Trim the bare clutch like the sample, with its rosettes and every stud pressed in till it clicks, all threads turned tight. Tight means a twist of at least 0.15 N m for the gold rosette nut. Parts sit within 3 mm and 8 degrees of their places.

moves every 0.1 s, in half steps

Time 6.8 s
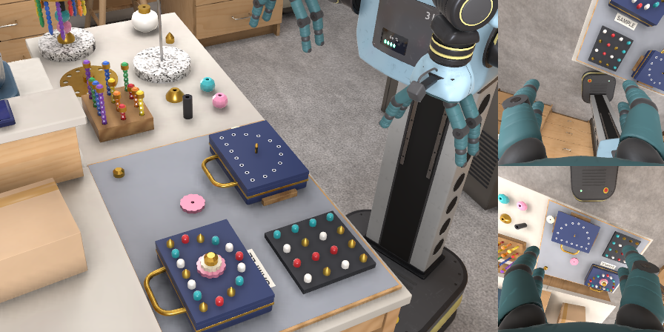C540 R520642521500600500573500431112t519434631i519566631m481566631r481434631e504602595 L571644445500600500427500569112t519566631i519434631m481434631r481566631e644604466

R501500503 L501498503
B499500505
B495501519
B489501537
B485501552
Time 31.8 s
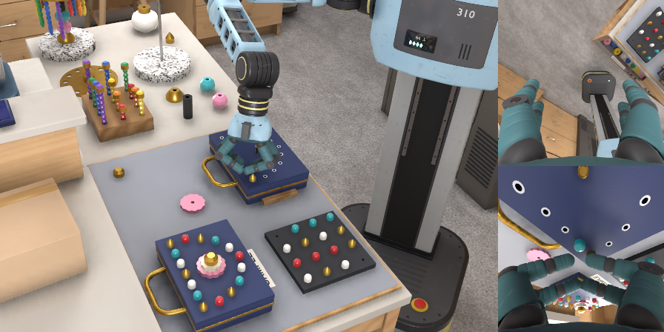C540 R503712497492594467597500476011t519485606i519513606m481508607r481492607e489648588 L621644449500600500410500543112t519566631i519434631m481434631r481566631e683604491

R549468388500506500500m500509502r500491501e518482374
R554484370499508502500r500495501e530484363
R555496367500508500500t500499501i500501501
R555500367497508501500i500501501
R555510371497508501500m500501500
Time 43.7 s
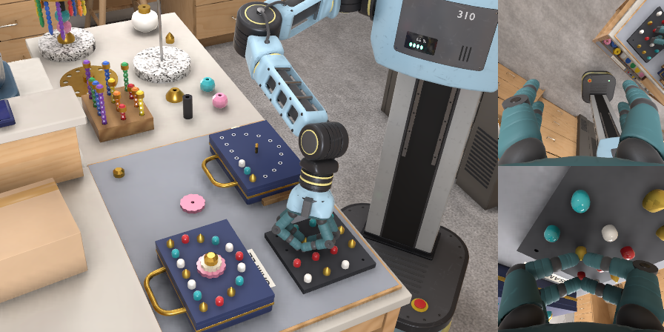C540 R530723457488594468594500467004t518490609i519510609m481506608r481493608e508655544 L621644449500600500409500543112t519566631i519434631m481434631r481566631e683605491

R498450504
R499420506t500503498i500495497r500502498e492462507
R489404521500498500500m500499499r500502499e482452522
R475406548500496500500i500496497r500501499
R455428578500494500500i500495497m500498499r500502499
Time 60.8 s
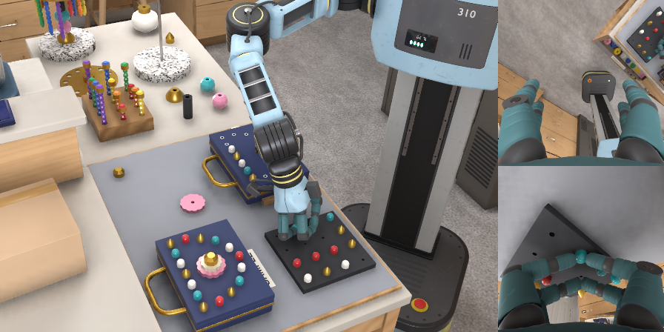C540 R533724469532594489533500594008t519488608i519512608m481506607r481494608e503658550 L621644449500600500409500543112t519566631i519434631m481434631r481566631e684604491

R501494503
R501482503
R501460503i500496498m500497498r500504498
R498436504t500502499i500498499m500498499r500502499
R494412512500502500500t500501500m500499500r500501500
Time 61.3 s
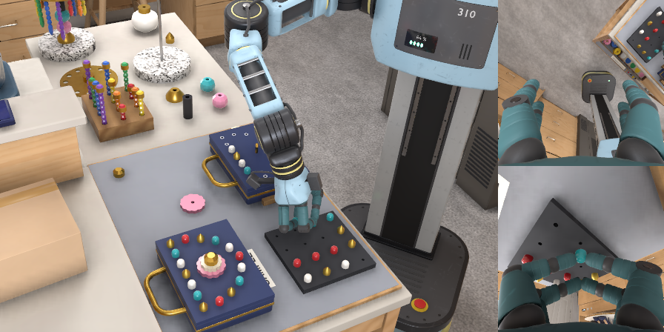C540 R533718470532594489533500594009t519488608i519513608m481507608r481494608e502656551 L621644449500600500409500543112t519566631i519434631m481434631r481566631e684604491

R484398528500504500500i500498499
R467412555500506500500r500502499e463456558
R451438583500508500500t500502499i500497498m500498498
R438468603501508498500i500496498m500497498r500503498
R432486614501508498500t500503498m500496497r500504497
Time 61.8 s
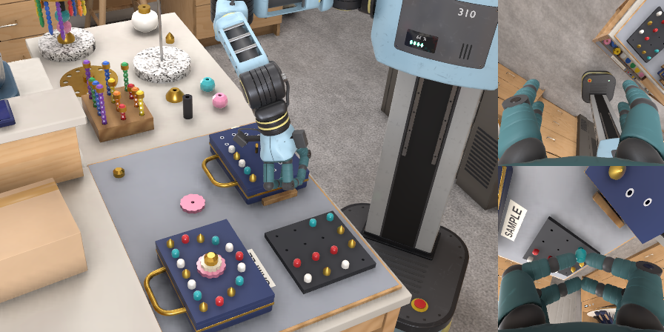C540 R525704483531594486538501592009t519487609i519512608m481507608r481494608e494648564 L621644449500600500409500543112t519566631i519434631m481434631r481566631e684604491

R430496619503508499500i500495497
R430500619503508499500t500504498m500495497r500505497
R430500619503508499500
R431502617503508499500t500504498i500494497r500505497
R431502617502508501500m500495497
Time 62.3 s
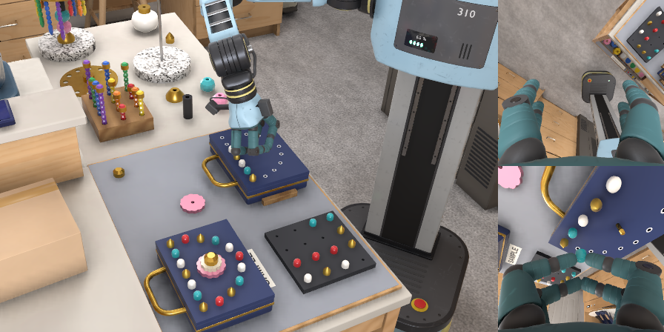C540 R511703504531594485543501590008t519488608i519512608m481506608r481495608e489649589 L621644449500600500409500543112t519566631i519434631m481434631r481566631e684604491

R432506614502508501500
R441516602502508501500
R452530585
R468542558
R483544532i500495497m500496497r500504497
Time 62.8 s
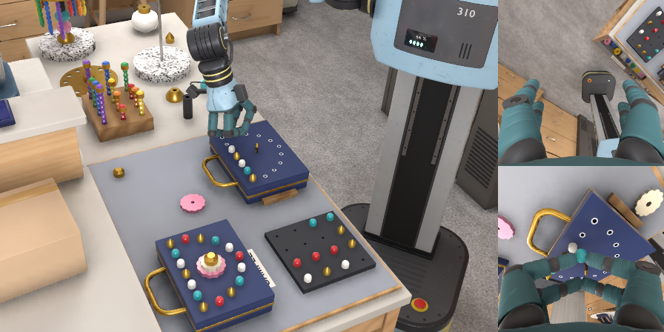C540 R498708524530594483548500588008t519488608i519512609m481506608r481495608e491649609 L621644449500600500409500543112t519566631i519434631m481434631r481566631e683604491

R494534512t500502499i500497498m500498499r500502499
R500518504500500500500
Ri500498498
hold
Ri500497498
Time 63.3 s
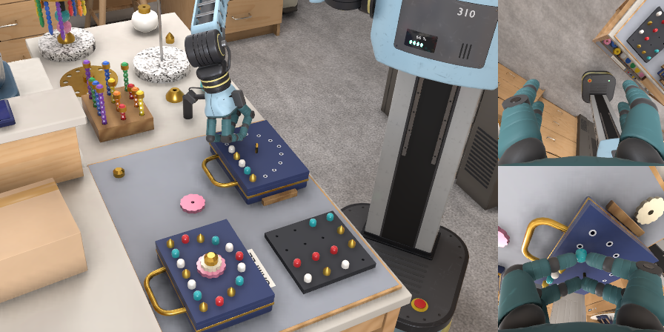C540 R498712525530594484548500588009t519488609i519513609m481507608r481494609e492650609 L621644449500600500409500543112t519566631i519434631m481434631r481566631e683604491

hold
hold
hold
R503498499
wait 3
R502502501
R503508499
R503516499
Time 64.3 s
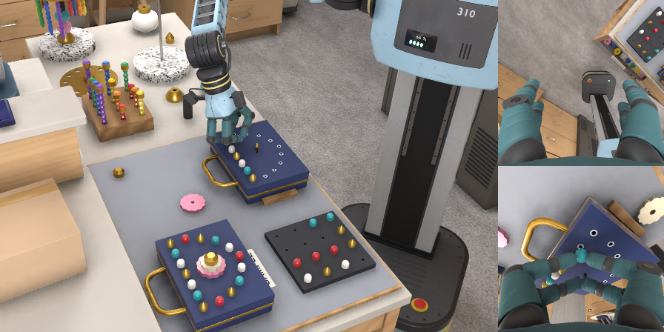C540 R498712525530594484548500588009t519488609i519513609m481507608r481494609e492650609 L621644449500600500409500543112t519566631i519434631m481434631r481566631e683604491

R503518499
R502514501
hold
Rt500501500i500497499
Ri500496499m500497498r500503498
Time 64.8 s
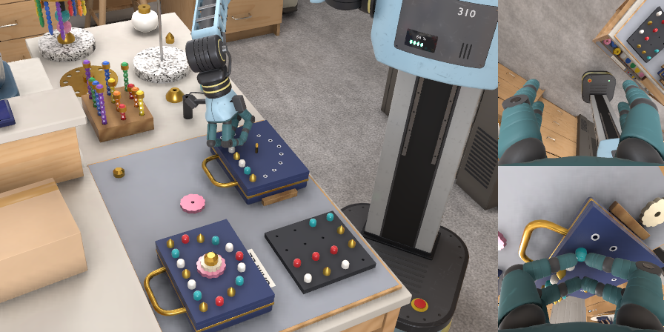C540 R498715524530594484548500588007t519489608i519512608m481507608r481494609e491650609 L621644449500600500409500543112t519566631i519434631m481434631r481566631e683604491

Rt500502499i500496498m500496497r500504497
Ri500495498
Rt500507495i500489492m500489491r500511491
R501500503t500513489i500481483m500481481r500519481
Rt500517483i500476473m500477471r500523471
R500498504t500516484i500477474m500478472
R500508504t500516485m500478473
R501526503i500477474
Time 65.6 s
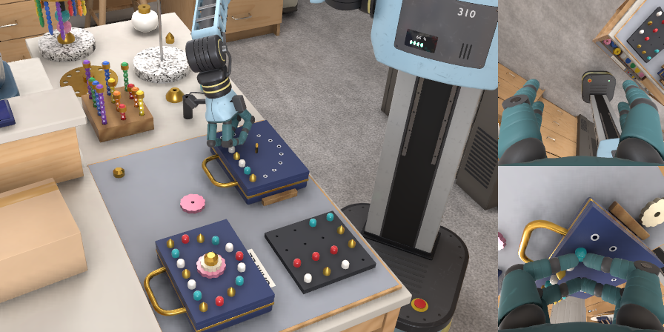C540 R498715525530594484548500588004t519490607i519510607m481505607r481496608e492650609 L621644449500600500409500543112t519566631i519434631m481434631r481566631e683604491

R501534503
R500534504
hold
hold
hold
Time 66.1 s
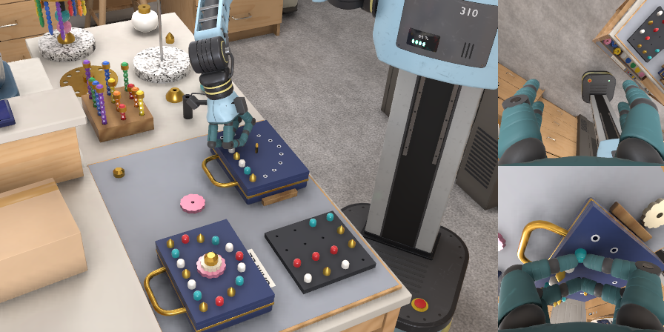C540 R498716524528595484548501588004t519490605i519510605m481505607r481496608e491650608 L622644449500600500409500542112t519566631i519434631m481434631r481566631e683604491

Ri500477477
R498526504t500513490i500481484m500482481r500519480
R498514504t500505497i500493495m500493494r500508494
R498498504t500499500i500501500m500501500r500499500
R501476503t500497501i500503501m500503500r500497500
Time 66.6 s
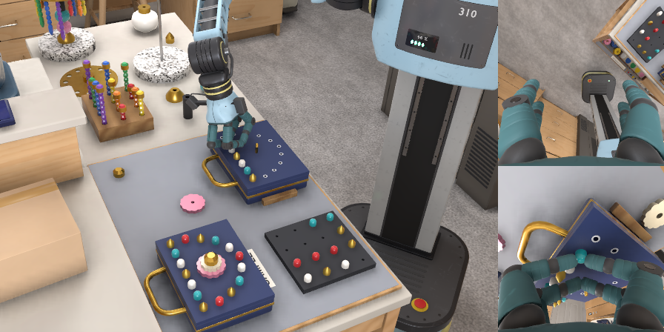C540 R498716524528595484548500588007t519489606i519512605m481507608r481494608e491650608 L621644449500600500409500543112t519566631i519434631m481434631r481566631e683604491

R508456497t500495500i500504500m500504499r500495499
R531444475t500491502i500509502m500511500r500488500
R557448451499496497500t500495502i500506503m500511501r500489501
R580464424500494500500r500491501e482494426
R591482412500492500500t500500501i500501502e483494406
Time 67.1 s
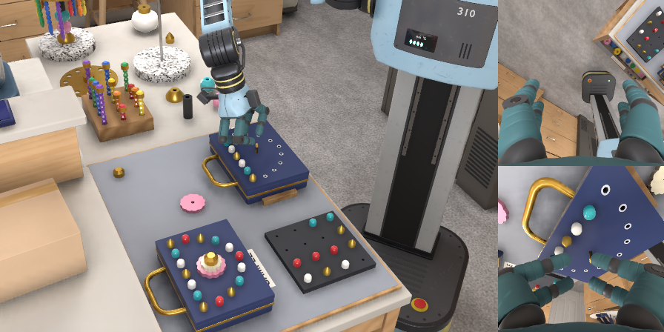C540 R507707516530594485546500589022t519481608i519519608m481518608r481482609e490650603 L621644449500600500410500543112t519566631i519434631m481434631r481566631e683604491

R595494407500492500500m500502501
R597498408498492499500t500499501
R599498409498492499500
R600498407498494499500
R598498406498494499500
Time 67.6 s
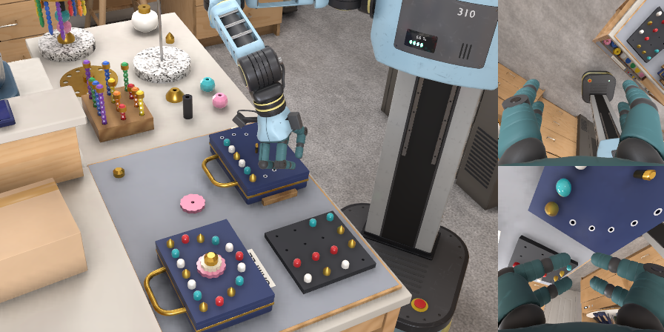C540 R527706497531594487541499591023t519480609i519519609m481519609r481480609e490649581 L621644449500600500410500543112t519566631i519434631m481434631r481566631e683604491

R598500406498494499500
R598500406498492499500e538498382
R598500406498492499500
R597506408497492501500
R592516413497494501500
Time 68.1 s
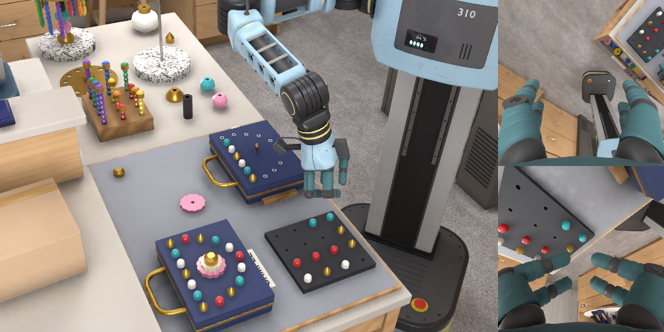C540 R547707477532594489536499593023t519480609i519519609m481519609r481480609e498649557 L621644449500600500410500543112t519566631i519434631m481434631r481566631e684604491

R574538430497494501500
R553556451
R530564473
R513558489
R503538499
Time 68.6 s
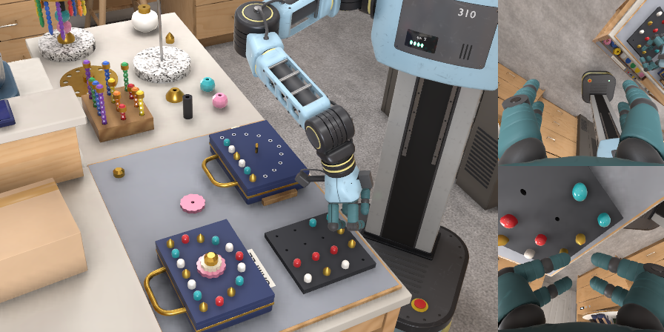C540 R556718469532594489533500594023t519480609i519519609m481519609r481480609e507654545 L621644449500600500410500543112t519566631i519434631m481434631r481566631e684604491

R499518502
hold
hold
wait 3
R498500504
hold
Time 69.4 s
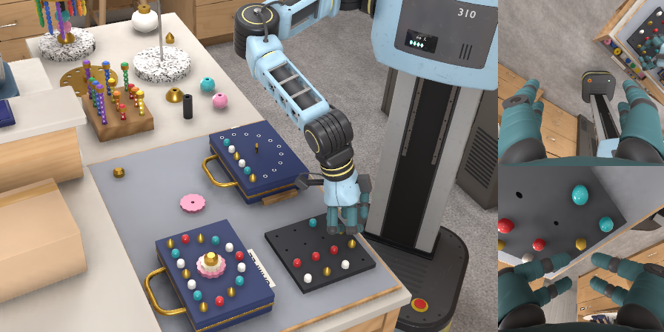C540 R556719469532594488534500594023t519480609i519519609m481519609r481480609e507655545 L621644449500600500409500543112t519566631i519434631m481434631r481566631e684604491

hold
hold
R500512504t500505500i500495500m500495500r500505500
R500522504
R500526504t500505500i500495500m500495500r500505500
R501520503t500505500i500495500m500495500r500505500
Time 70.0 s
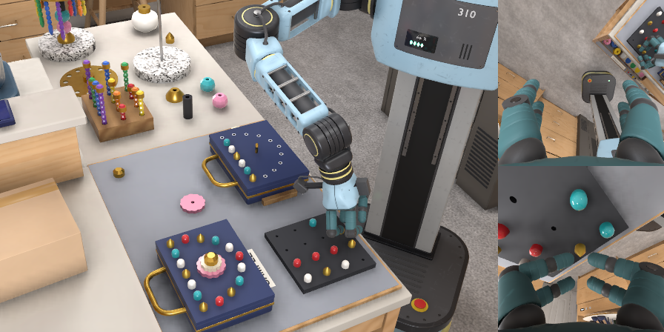C540 R556722469532594488534500594014t519485609i519515609m481515609r481485609e507657545 L621644449500600500409500543112t519566631i519434631m481434631r481566631e684604491

Rt500505500i500495500m500495500r500505500
Rt500505500i500495500m500495500r500505500
Rt500499500i500498500m500495500r500505500
Rt500499500i500501500m500495500r500505500
Rm500495500r500505500
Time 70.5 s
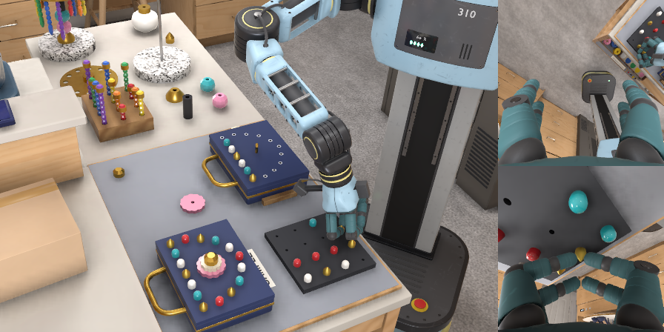C540 R556723469532594488534500594007t519488609i519511609m481508609r481492609e507657545 L621644449500600500410500543112t519566631i519434631m481434631r481566631e684604491

Rt500502499i500498499m500499499r500501499
Rt500504498i500495497m500498497r500502497
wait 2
R499498502i500496498m500498498
R499484502r500502499
R498464504
R497432505
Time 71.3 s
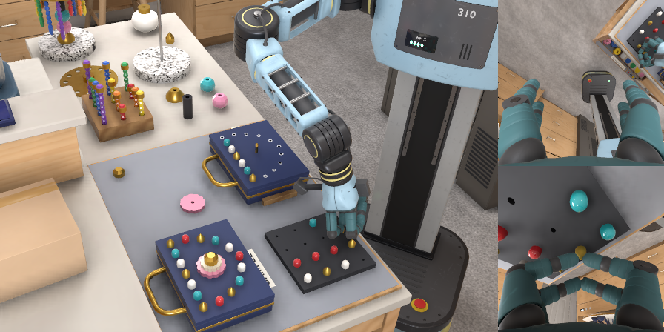C540 R556721469532594488534500594004t519490608i519510608m481506608r481493608e507656545 L621644449500600500409500543112t519566631i519434631m481434631r481566631e684604491

R493408510t500503499i500496498m500497498r500503498
R474404529t500502499i500497499m500498499r500502499
R452416554501502498500i500496498
R428444578t500503498i500495497m500497498r500503498
R414470593503504499500m500496498e442484596
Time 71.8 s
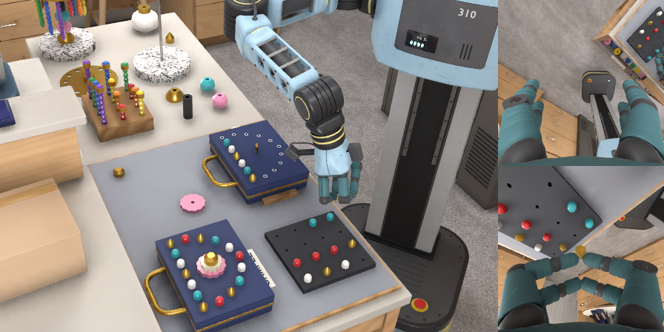C540 R549705476532594488535501594004t519490609i519510609m481506608r481494608e500650553 L621644449500600500409500543112t519566631i519434631m481434631r481566631e684604491

R407490601i500494496m500496497r500504497e447490608
R407498603502502501500m500496497
R407500603502502501500t500504498i500493496m500495497r500505497
R405500602502502501500
R404500603503502499500
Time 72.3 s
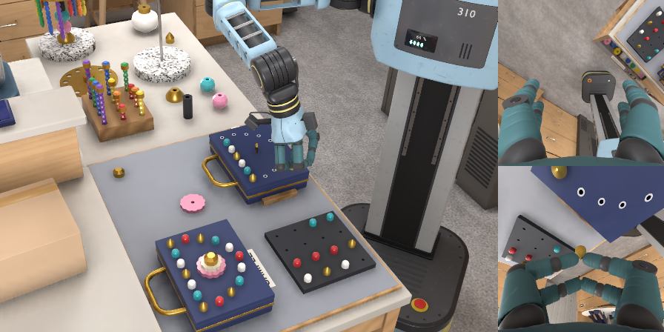C540 R530703496532594487537501593004t519490609i519510609m481506608r481494608e490648577 L621644449500600500409500543112t519566631i519434631m481434631r481566631e684604491

R404502603503502499500
R407502603501504498500
R407500603
R407500603502504501500
R407502601
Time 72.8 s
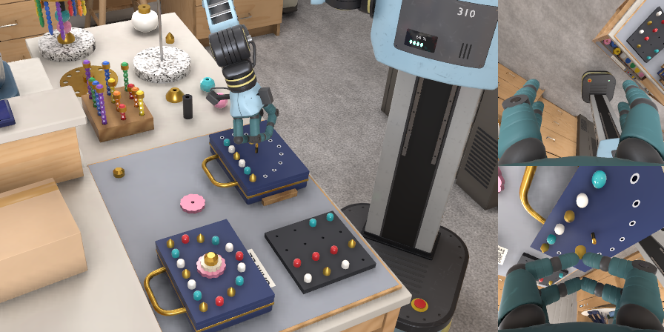C540 R510703516532594486539500592004t519490609i519510609m481506608r481494608e490649601 L621644449500600500409500543112t519566631i519434631m481434631r481566631e684604491

R417512592502502501500
R428522578
R451532556
R472538533m500496497r500504497
R490530515t500503498i500496497m500498499r500502499
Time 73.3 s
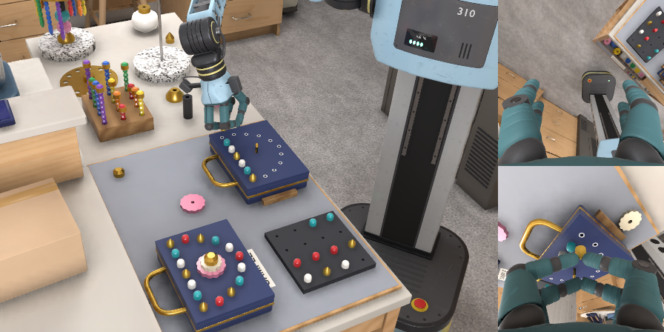C540 R496708531532594486540500592004t519490609i519510609m481506608r481494608e493649613 L621644449500600500409500543112t519566631i519434631m481434631r481566631e683604491

Rt500502499i500497498m500499500r500501500
hold
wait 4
R503498499
hold
hold
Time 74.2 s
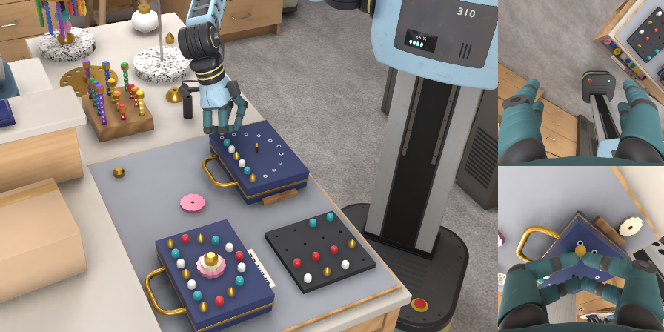C540 R495710531532594487540500592004t519490609i519510609m481506609r481493609e493649613 L621644449500600500409500543112t519566631i519434631m481434631r481566631e683604491

hold
R502504501
R503508499
R503514499
R502518501
hold
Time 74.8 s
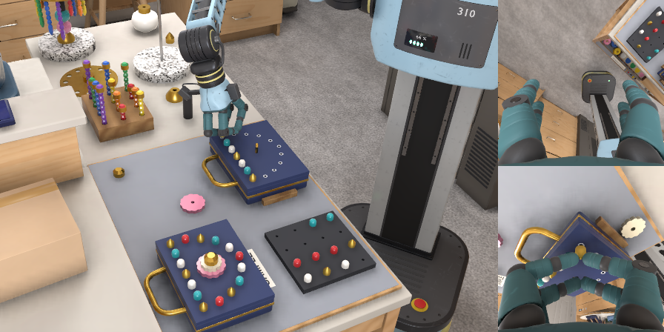C540 R495712531532594487540500592004t519490609i519510609m481506609r481493609e493649613 L621644449500600500409500543112t519566631i519434631m481434631r481566631e683604491

hold
R502502501
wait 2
Rt500504497i500493495m500495496r500505496
R504498502t500508494i500487490m500489491r500511491
Rt500513489i500482483m500483484r500517484
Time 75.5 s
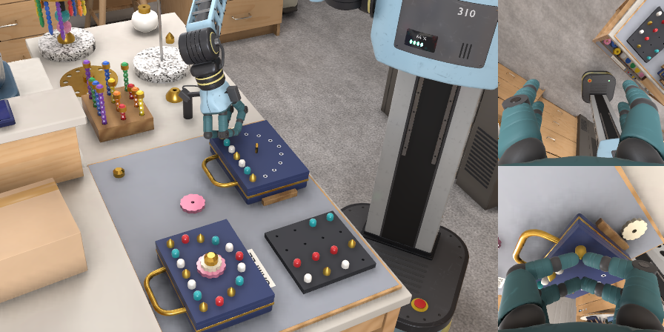C540 R496713531532594487540500592003t519490609i519510609m481505608r481495608e493649613 L621644449500600500409500543112t519566631i519434631m481434631r481566631e683604491

R504500502t500516485i500478476m500481479r500520479
R502518501t500514488i500480480m500483483r500517483
R502536501t500511491i500483485m500487488r500513488
R501540503t500510492i500484486m500488489r500512489
R501538503t500512490i500482484m500485485r500515486
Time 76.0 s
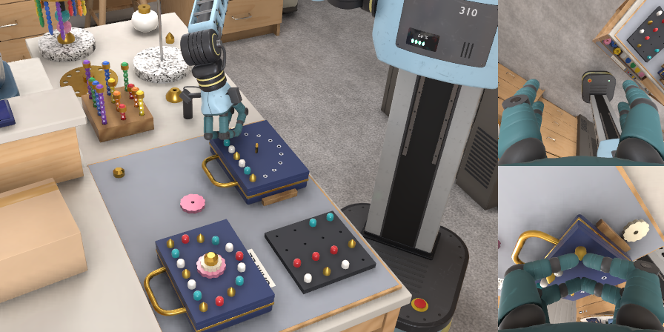C540 R496714531530594486540501592004t519490607i519510606m481505608r481495607e493649612 L622644449500600500409500543112t519566631i519434631m481434631r481566631e683604491

Rt500514490i500480483m500483482r500517483
Rt500515488i500478481m500481479r500519479
Rt500516487i500476479m500480476r500520476
Rt500518485i500475475m500478472r500522473
R501522503t500510494i500485490m500487488r500513488
R501508503t500500501i500501500m500500501r500500501
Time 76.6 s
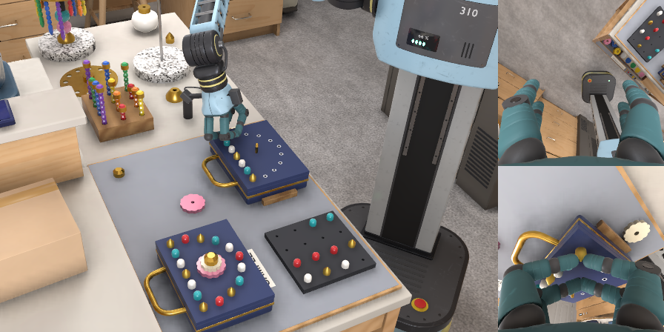C540 R496715531529595487540501592004t519490606i519510605m481505607r481495607e493650612 L622644449500600500409500543112t519566631i519434631m481434631r481566631e683604491

R502488501t500498500i500502500m500502500r500498500
R504464497t500496501i500504501m500504500r500496500
R518446478t500490502i500509502m500512500r500488500
R543446448t500493502i500509503
R565464417t500496502i500505503m500509501r500491501
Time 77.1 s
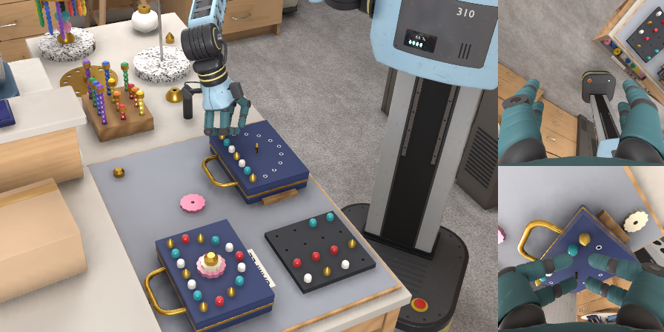C540 R498709528531594487540500592020t519482607i519518607m481515609r481485608e492649611 L621644449500600500410500543112t519566631i519434631m481434631r481566631e683604491

R578482396500498500500e479498401 Le498500499
R582492389t500499501e483496390
R583496387500496500500e490496384
R585498388m500501500e498498377
R585498388498496499500
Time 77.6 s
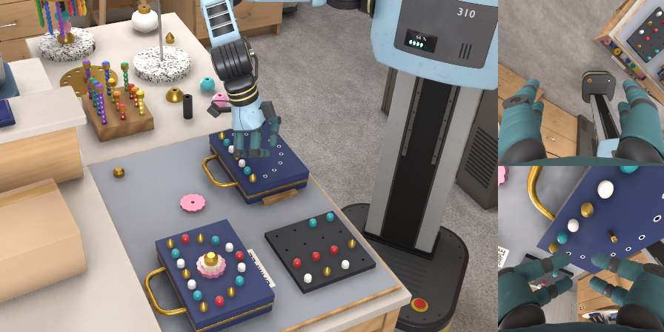C540 R514706505532594488538499593023t519481609i519519609m481519609r481481609e489649588 L621644449500600500410500543112t519566631i519434631m481434631r481566631e683604491

R586498387
R584500386497498501500
R584500386497498501500
R584500386497498501500
R586498387497498501500
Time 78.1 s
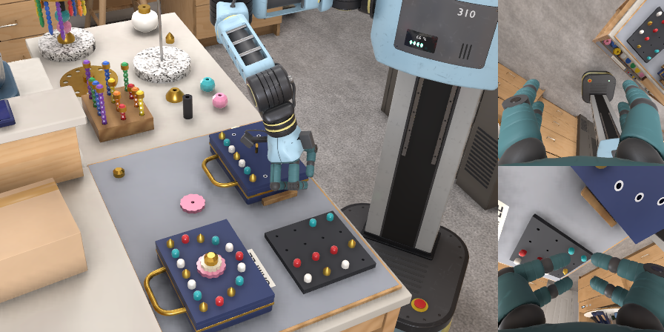C540 R531706482532594489536499593023t519481609i519519609m481520609r481481609e495650562 L621644449500600500410500543112t519566631i519434631m481434631r481566631e684604491

R586500387497498501500
R582508389497498501500
R579526395497498501500
R565550414497498501500
R544572442
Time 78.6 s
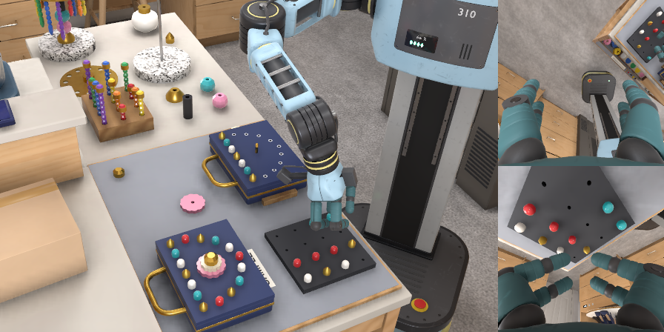C540 R547709461532594490534499594023t519480609i519519609m481520609r481481609e512652540 L621644449500600500409500543112t519566631i519434631m481434631r481566631e684604491

R523582469
R507576490
R500556500
R498532504
R499512502
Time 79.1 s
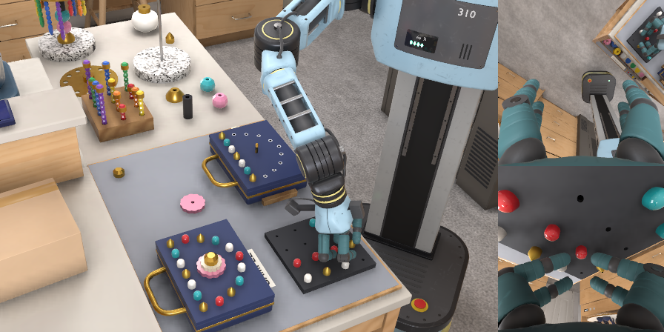C540 R551723456532594489534499594023t519480609i519519609m481520609r481481609e517659536 L621644449500600500410500543112t519566631i519434631m481434631r481566631e684604491

hold
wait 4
R498498504
R497500505
hold
hold
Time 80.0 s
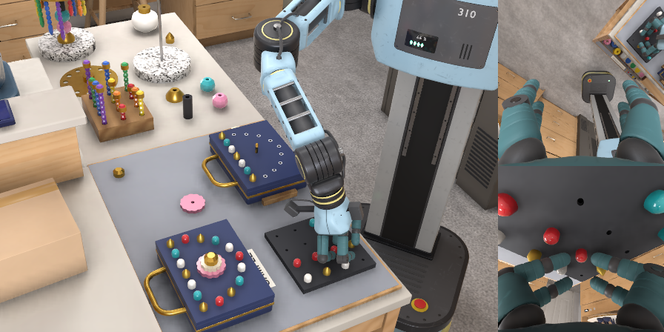C540 R551724456532594489534500594023t519480609i519519609m481520609r481481609e517659536 L621644449500600500409500543112t519566631i519434631m481434631r481566631e684604491

hold
R501498503
hold
Rt500505500i500495500m500495500r500505500
R501500503
R501504503t500505500i500495500m500495500r500505500
Rt500505500i500495500m500495500r500505500
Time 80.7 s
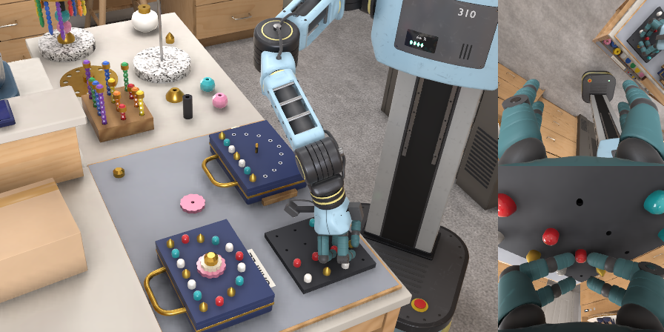C540 R551724456532594489534500594012t519486609i519514609m481515609r481486609e517659536 L621644449500600500409500543112t519566631i519434631m481434631r481566631e684604491

Rt500505500i500495500m500495500r500505500
Rt500499500i500501500m500495500r500505500
Ri500501500m500495500r500505500
Rm500495500r500505500
Rm500495500r500505500
